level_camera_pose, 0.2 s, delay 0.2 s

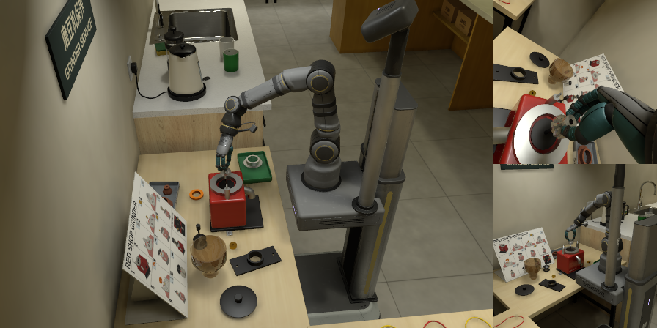R -88 1010 1262, 0 100 0, -49 0 -87, 16, tips 13 23 104, 20 51 105, 5 53 105. Base. Camera 1252, -1 62 78, 100 1 0
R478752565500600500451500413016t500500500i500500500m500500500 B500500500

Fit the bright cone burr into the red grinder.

R478758566500600500451500413001t502517495i499492498m499491496
